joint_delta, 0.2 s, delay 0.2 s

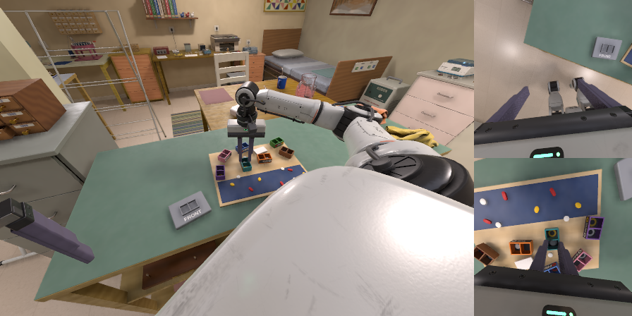R joints 43 72 -40 102 -102 97 -109, 416 -438 52, 0 0 -100, 75 66 0, 26. L joints 108 34 -82 116 -69 99 -95, 350 106 225, 0 0 -100, 0 -100 0, 128. Torso joints 322. Base. Head -48 43. Camera 125 -62 496, 48 -54 -68, -75 -66 0

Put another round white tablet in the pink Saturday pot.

R521489501463495515455500 B500500500 E500500
